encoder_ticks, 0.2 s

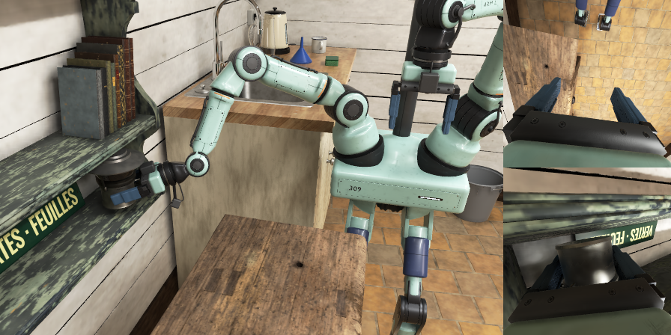R joints 61 38 13 96 13 -52 -20, 315 -728 836, 43 -86 -27, 89 45 0, 86. L joints -44 16 -1 87 -20 85 45, 298 -7 1092, 0 0 -100, 0 100 0, 94. Torso joints 291. Camera 1204 -116 1401, -87 -24 -44, -27 96 1
2744,2484,2195,3139,2196,1458,1826,86,1544,2232,2034,3035,1824,3020,2556,94,291

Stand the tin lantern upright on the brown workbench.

2747,2476,2198,3170,2170,1435,1841,76,1553,2241,2031,3039,1851,3003,2576,94,291
